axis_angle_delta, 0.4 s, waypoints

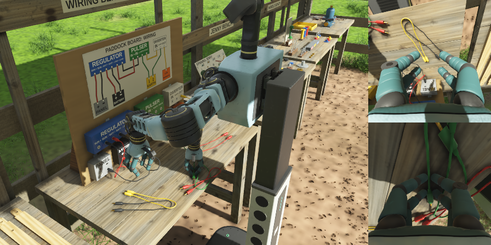R 264 61 15, 0 0 -100, -87 -50 0, 5, tips 19 -11 131, 19 10 131, -19 13 131, -19 -13 132. L 296 401 236, 7 -1 -100, 17 99 0, 35, tips 19 26 131, 19 -26 131, -19 -26 131, -19 26 131. Base. Camera -411 1101 992, 50 -71 -49, -82 -57 -2

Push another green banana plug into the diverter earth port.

right position: 0.0 0.0 -0.5; rotation: -0.98 -0.20 0.03 0.1; gripper: 0.0; thumb: 0.0 1.9 -1.0; index: 0.0 -2.7 -1.6; middle: 0.0 -3.0 -1.7; ring: 0.0 3.0 -1.8
left position: 0.0 0.1 0.0; gripper: 3.6; thumb: 0.0 0.0 0.0; index: 0.0 0.0 0.0; middle: 0.0 0.0 0.0; ring: 0.0 0.0 0.0
base: 0.0 0.0 0.0
